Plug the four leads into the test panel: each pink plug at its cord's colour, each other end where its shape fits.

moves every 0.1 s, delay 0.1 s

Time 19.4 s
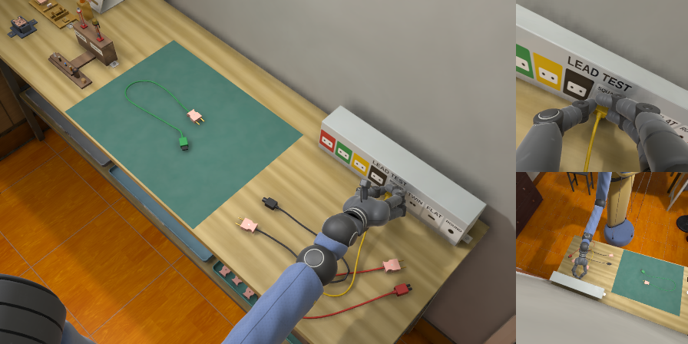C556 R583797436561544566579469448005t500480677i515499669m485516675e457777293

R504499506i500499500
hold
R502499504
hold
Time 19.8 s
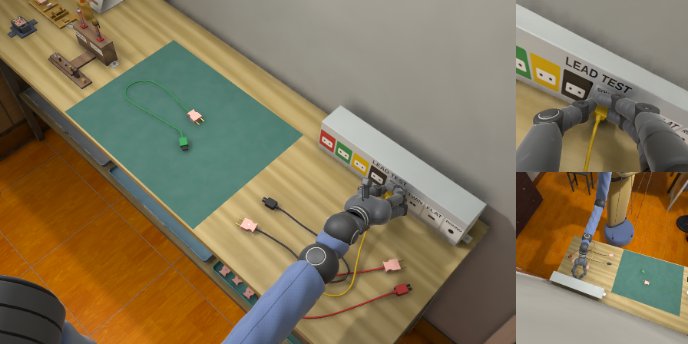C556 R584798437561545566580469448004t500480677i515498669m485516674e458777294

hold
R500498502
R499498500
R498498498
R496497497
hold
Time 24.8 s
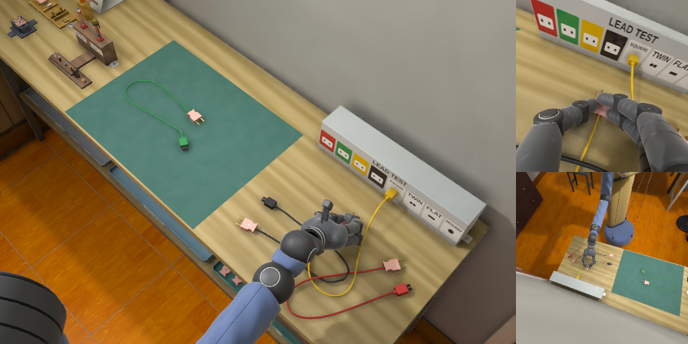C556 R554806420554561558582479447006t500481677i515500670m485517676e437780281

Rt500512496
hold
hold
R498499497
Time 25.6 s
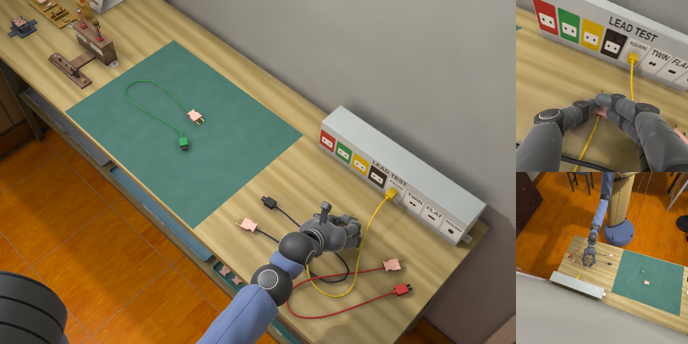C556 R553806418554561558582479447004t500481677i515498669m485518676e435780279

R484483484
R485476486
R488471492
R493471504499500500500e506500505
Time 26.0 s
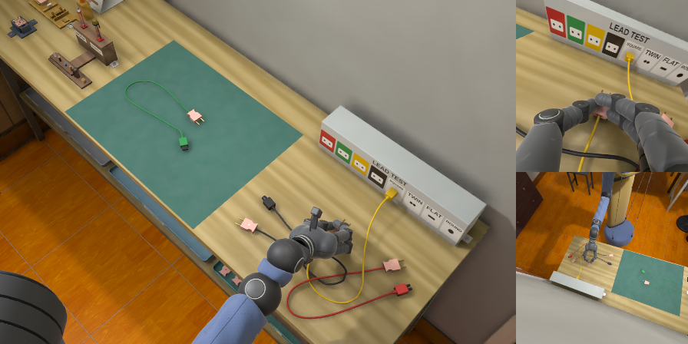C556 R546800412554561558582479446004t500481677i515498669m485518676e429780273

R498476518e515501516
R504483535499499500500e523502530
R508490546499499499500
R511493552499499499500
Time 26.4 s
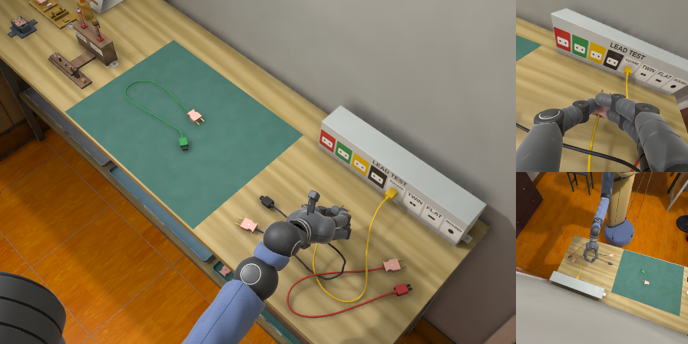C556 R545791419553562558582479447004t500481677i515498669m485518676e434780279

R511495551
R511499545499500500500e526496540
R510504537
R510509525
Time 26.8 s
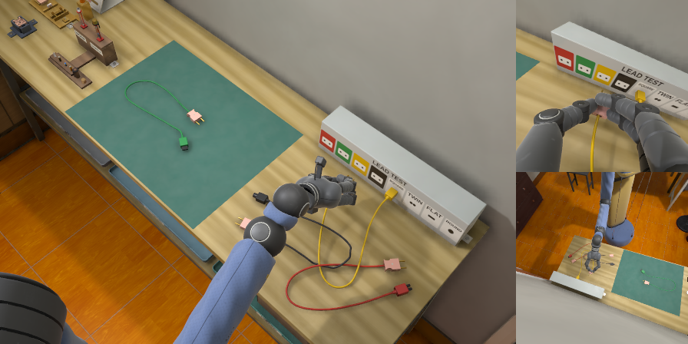C556 R550790438553562557582477448004t500481677i515498669m485518676e446779296

R509512516
R506511508500499499500
R504507504
R501502501500500500500
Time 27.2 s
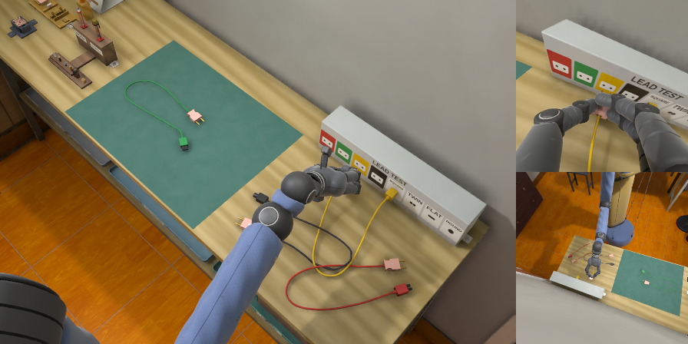C556 R556795449553563557582477448004t500481677i515498669m485518676e450778304

R500499500
hold
hold
hold
R501498501
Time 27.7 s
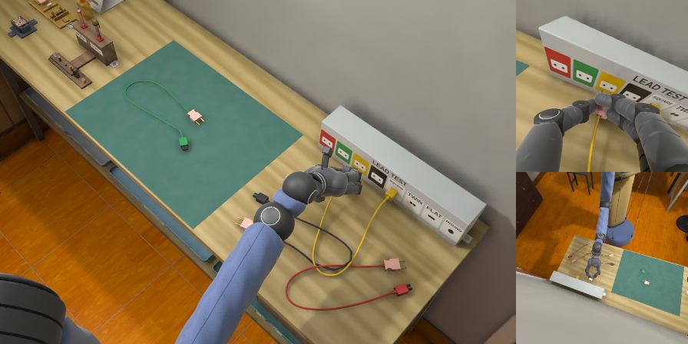C556 R556796449553563557582477448004t500481677i515498669m485518676e450778304

R503498503
R505498504
R505497504
R504498504
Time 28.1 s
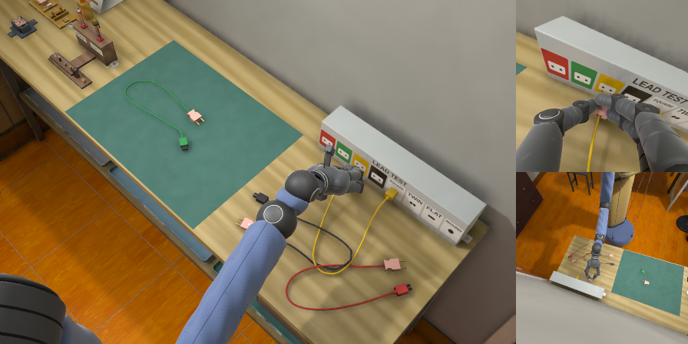C556 R558796451553563557582477448004t500481677i515498669m485518676e451778306

R502499503
R501499502
R501498501
hold
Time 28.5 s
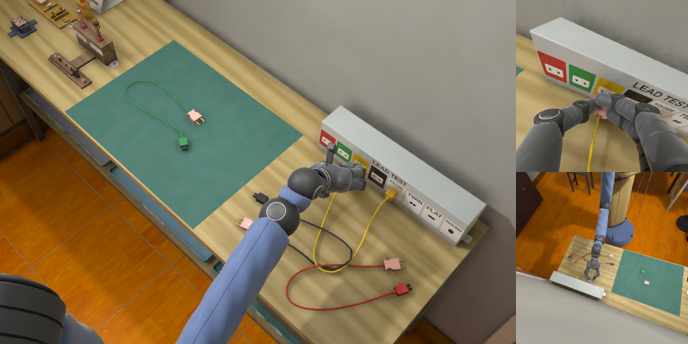C556 R559796453553563557582477448004t500481677i515498669m485518676e452777308

hold
hold
R500499500
R501499501
R503498503
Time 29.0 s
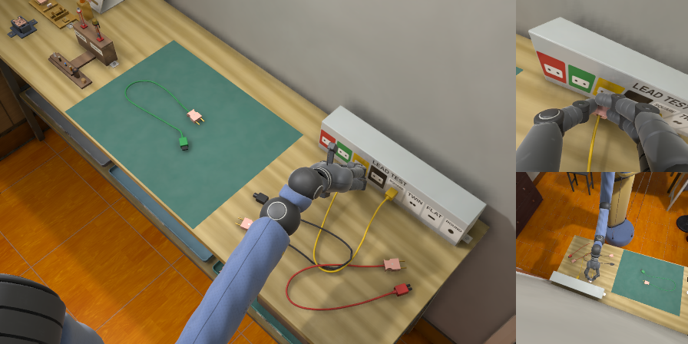C556 R560796453553563557583477449004t500481677i515498669m485518676e452777308

R505498505
R506499507
R505499506e508497508
R506499507e509497508
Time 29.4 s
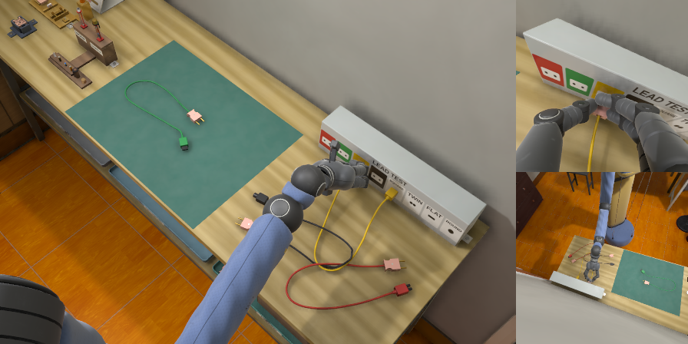C556 R561796455553563557583477449004t500481677i515498669m485517676e453777310

R506499507
R506500507
R507500508
hold
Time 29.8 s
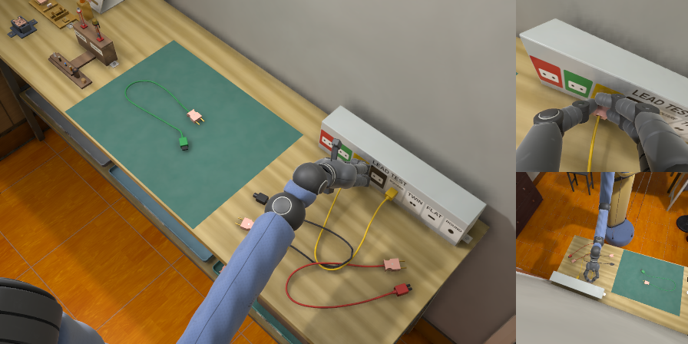C556 R562796455553563556583477449004t500481677i515498669m485517676e455776311

hold
R504499505
R501499502
R499498499
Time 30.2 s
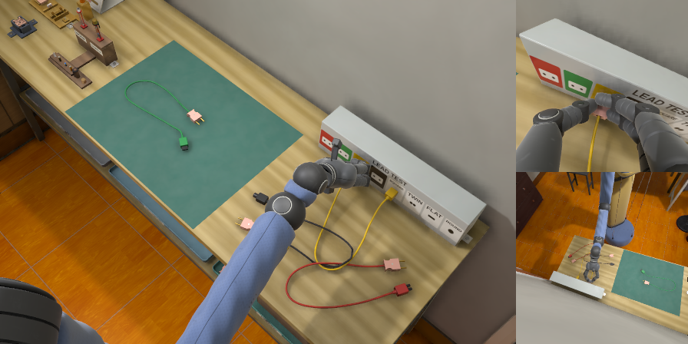C556 R562796455553564556583477449004t500481676i515498669m485517676e455776311

R497498497
R497498496
hold
R498497498500500500500
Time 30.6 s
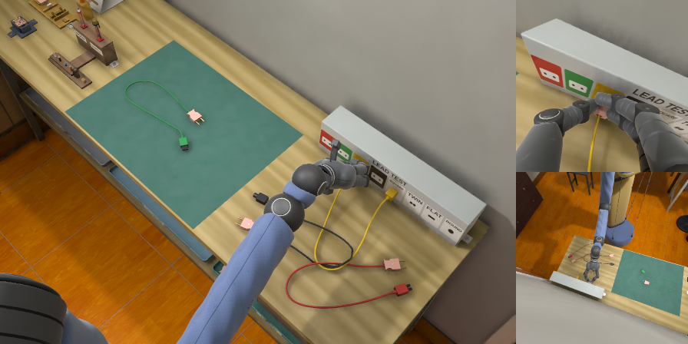C556 R562796455553563557583477449004t500481677i515498669m485518676e454777310

hold
Rt500509497m500486494
Rt500503499m500495498
R497497497t500499500i500501500m500501500
R497496497t500498500i500502500m500502500
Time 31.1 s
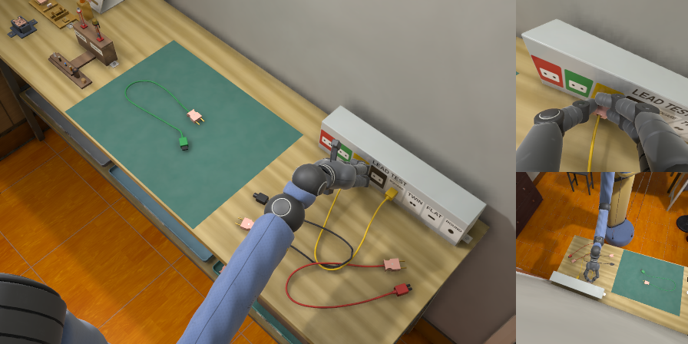C556 R562796455553563557583477449005t500481677i515498669m485518676e454777310

R497494497t500497500i500504501m500503500
R495489494t500496500i500505501m500504500
R492485489500501500500t500494499i500516505m500507500
R492483481500504500500t500496499i500518506m500505501
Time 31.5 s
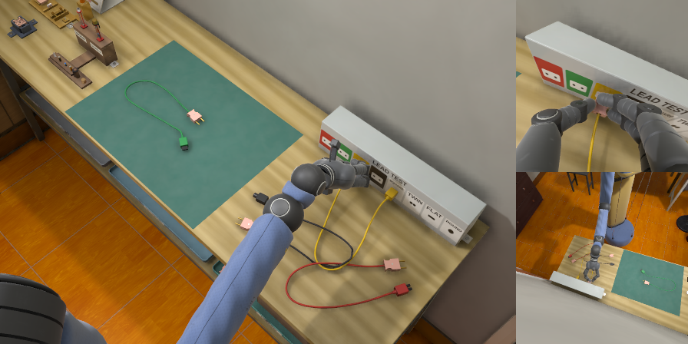C556 R561794453553563557583477449012t500477677i515502670m485521677e453777309

R494485472500507500500i500517506m500501501e501502481
R500489463501512500500i500511504e507501475
R505494456501516499500e512500474
R509496453500519499500i500504501e515498477
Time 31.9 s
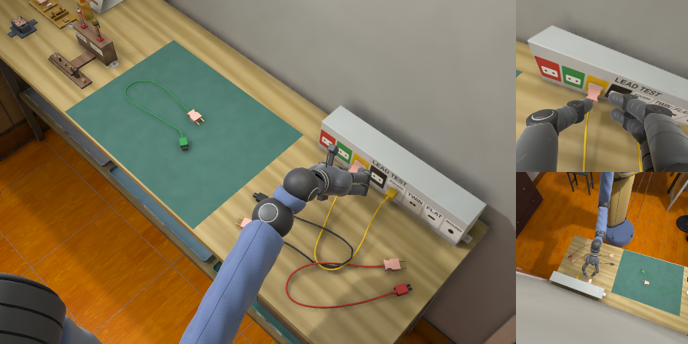C556 R559789442558563552577477441028t500473676i515521677m485525678e453778301

R510497451500520499500e517497483
R510497451500520500500e517496490
R510498451500520500500e515497496
R511497452500521499500e512497504
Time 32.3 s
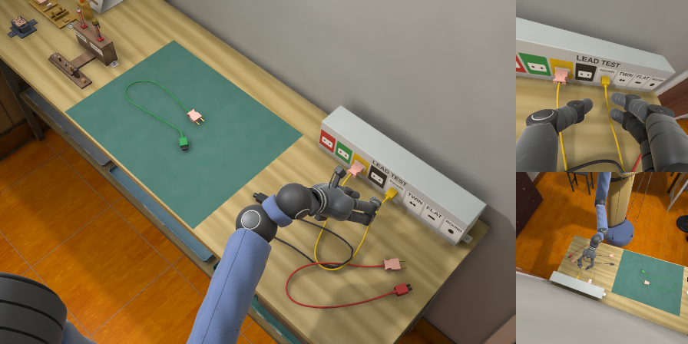C556 R562788425569562538561478424029t500473676i515524678m485525678e458777291

R511499452500521499500e506498510
R511502456499519500500e494501516
R512507463499516500500e477505522
R512514473499512500500e478504517
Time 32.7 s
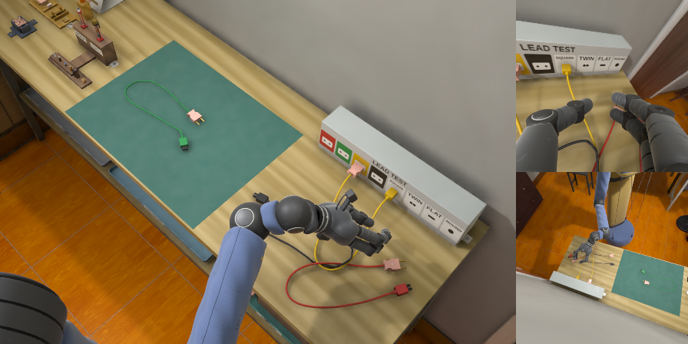C556 R567788402577562517536480409029t500473676i515525678m485525678e459777292

R511517483499507499500e490502506
R509515490499504499500e500500499
R506512495
hold
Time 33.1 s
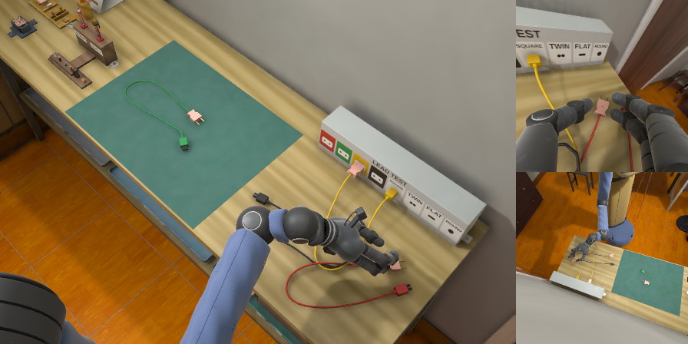C556 R572795394578562507525479406029t500473676i515525678m485525678e453778294

R500500499
hold
hold
R500502499
R502506499
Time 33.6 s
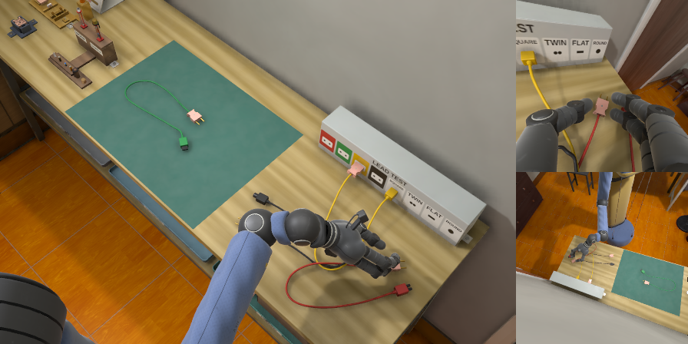C556 R573796393579562507525479405029t500473676i515525678m485525678e453778294

R505511498
R507514497500499500500
R506515497
R505512497e502500493
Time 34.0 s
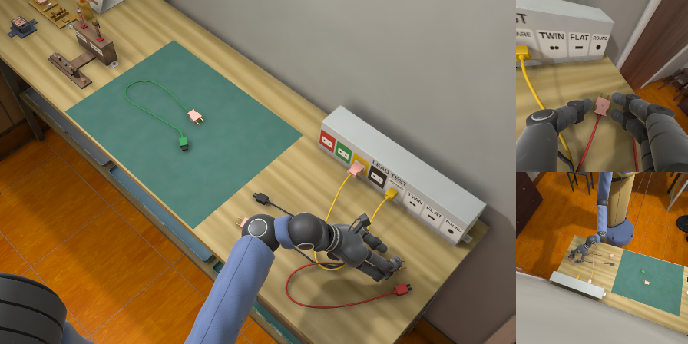C556 R575802393578562507525478406029t500473676i515525678m485525678e453778293

R504510498e503500495
R503508498e502500496
R502504499
R501503498
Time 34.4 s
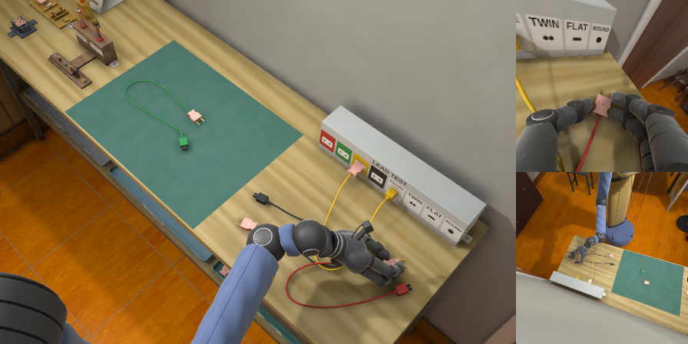C556 R577807393578562507525479406029t500473676i515525678m485525678e453778291

R501503498500500500500t500500501
hold
Rt500499501
Rm500501500
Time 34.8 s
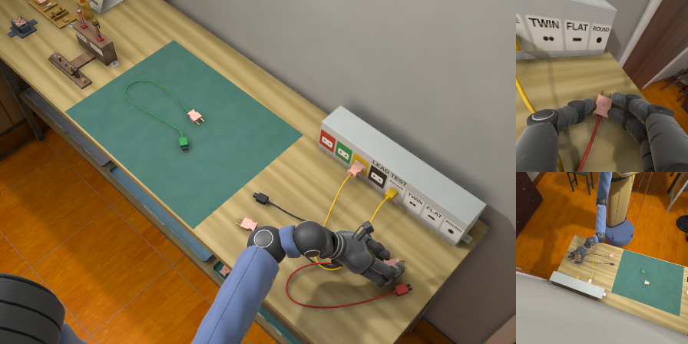C556 R577807393579561508526480406027t500475676i515525678m485525678e453778291

Rt500498501
hold
Rt500510501i500490501m500490501
Rt500519496i500483494m500482494
Ri500482493m500483494
Rt500511496i500482492
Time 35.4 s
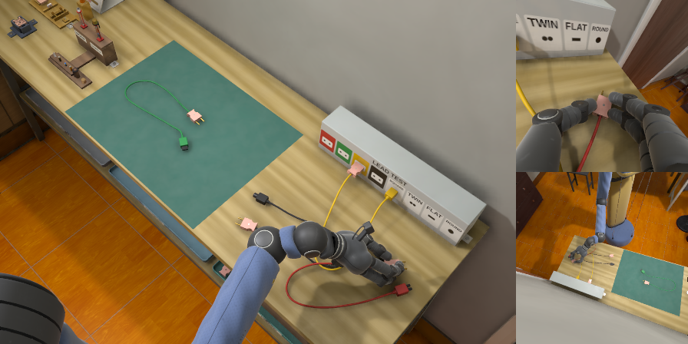C556 R578807392579561508526479406014t500483676i515517677m485522678e453778290

Rt500510497m499486495
Rt500511497i500492497m499486495
Rt500512497m499486496
Ri500498499m499486495
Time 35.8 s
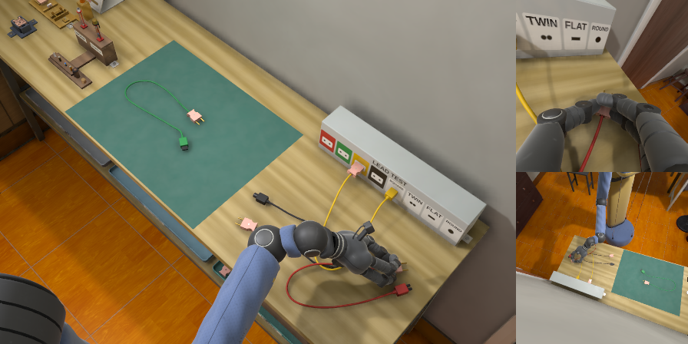C556 R578807392579561507525478406002t500486676i515500670m485523677e454778291

Rm499486495
Rm499486496
Rm499486496
Rm499486496
Rm498486496
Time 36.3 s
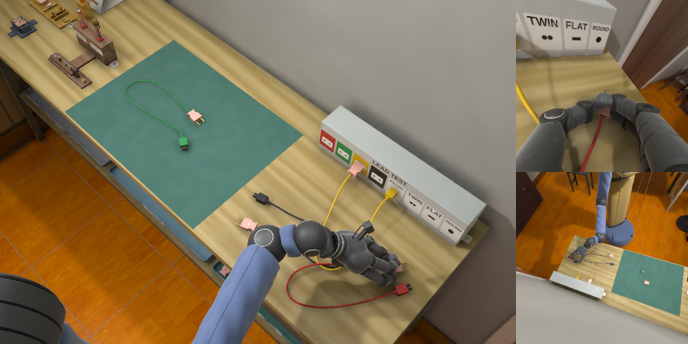C556 R578807393579561507525478406002t500488677i515499670m485524677e454778291

Rm498487496
R496501498m498487497
R492500498m498487497
R486499497m498487496
R481497497m498486496
R477492498m498486496
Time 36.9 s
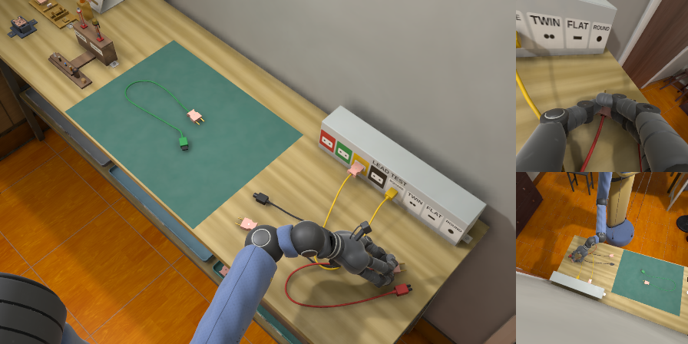C556 R575807392579561507526478406001t500488676i515500670m485524678e452778290

R476485498m498486495e492501499
R478476499m498486495e495500502
R479471501500499500500m498486495e496500507
R480471510500497500500m498487496e489502516
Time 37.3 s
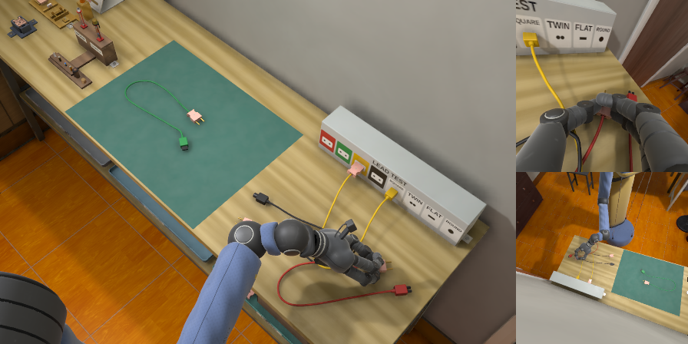C556 R566802392579561508526479406001t500488677i515500670m485524678e448779290

R479476520500494500500t500511495m498487496e476503525
R478483532499491500500e479502523
R478489541499488500500e492500515
R479494545499487499500e502499508
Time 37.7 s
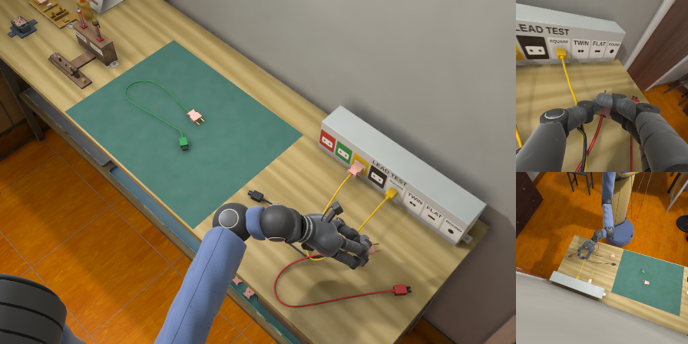C556 R558792400577562514534479408001t500488677i515500670m485524678e440780297

R478496547500486500500e504499506
R478497548500485500500e505499506
R477496548500485500500e505499507
R477496548500485500500e505499508
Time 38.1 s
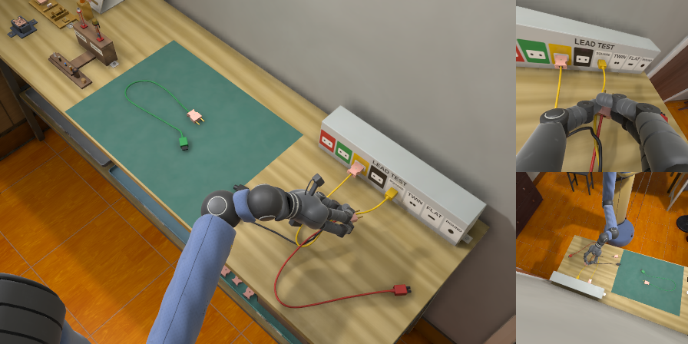C556 R549791421573562528551477417001t500488676i515500670m485524678e441779301

R477496549500484501500e504499509
R478497548500484501500e503499511
R477497548500485500500e501498513
R477497548501485500500e499498515
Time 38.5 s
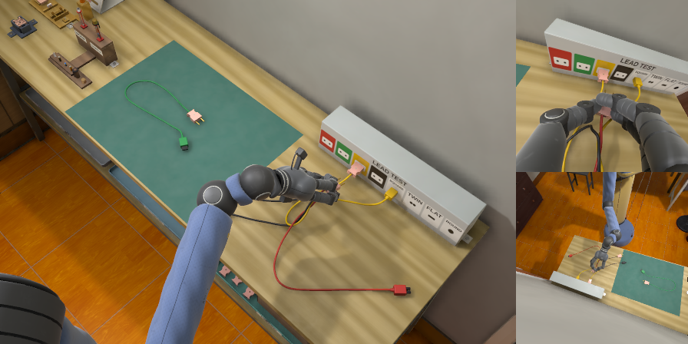C556 R541790442566562542567476430001t500488676i515500670m485524678e443779306

R479497547501485501500e497498517
R485502540500488501500
R492506533500491500500
R499512523501494500500
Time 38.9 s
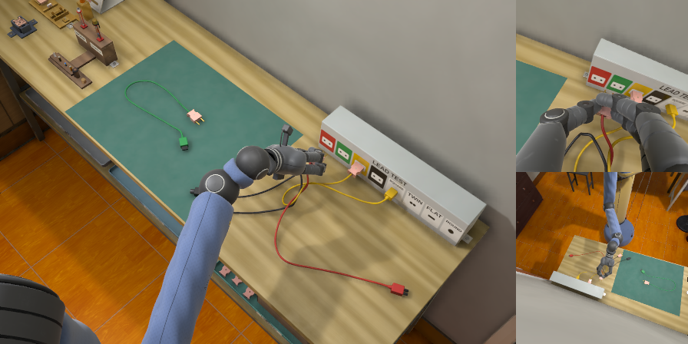C556 R533790462557563553579476444001t500488676i515500670m485524678e443778314

R504513515
R505510508
R503506504
R501502501
